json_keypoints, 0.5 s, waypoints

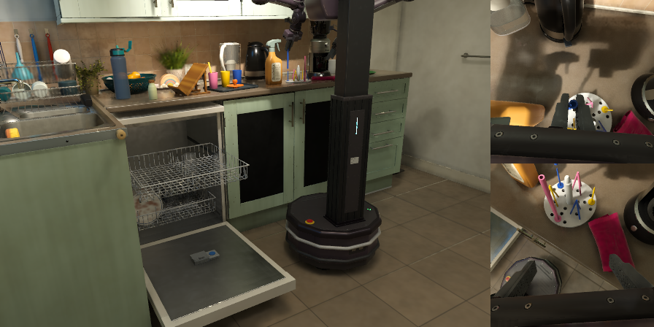R 402 -197 1059, 35 36 -86, 72 -70 0, 110. L 567 6 1113, 52 9 -85, 17 -99 0, 10. Base. Camera -1645 1081 1219, 89 -31 -33, -34 -94 -3
{"right": {"points": [360.8, -240.1, 1163.0, 355.8, -151.4, 1059.4, 449.1, -241.9, 1059.0]}, "left": {"points": [505.0, -4.2, 1215.0, 569.9, -8.2, 1113.0, 564.8, 21.2, 1113.0]}, "base": [0.0, 0.0, 0.000]}

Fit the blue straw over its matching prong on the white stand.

{"right": {"points": [359.5, -240.3, 1162.8, 356.0, -151.2, 1059.5, 448.1, -243.0, 1059.1]}, "left": {"points": [504.0, -4.8, 1200.2, 568.9, -7.7, 1098.4, 563.9, 20.4, 1098.3]}, "base": [-0.4, 0.0, 0.000]}
